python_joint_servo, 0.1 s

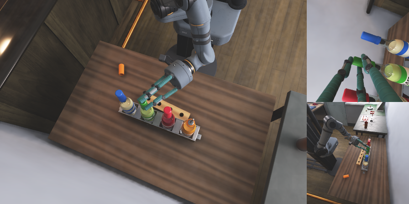R joints 57 -107 34 122 -133 104 -27, 610 -34 265, 88 -48 1, -42 -77 -49, 33. Torso joints 623. Camera 784 140 984, -25 -19 -95, -38 92 -8
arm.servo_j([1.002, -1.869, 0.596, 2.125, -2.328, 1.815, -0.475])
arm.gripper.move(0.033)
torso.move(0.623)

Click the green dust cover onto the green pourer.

arm.servo_j([1.003, -1.869, 0.609, 2.125, -2.333, 1.821, -0.458])
arm.gripper.move(0.054)
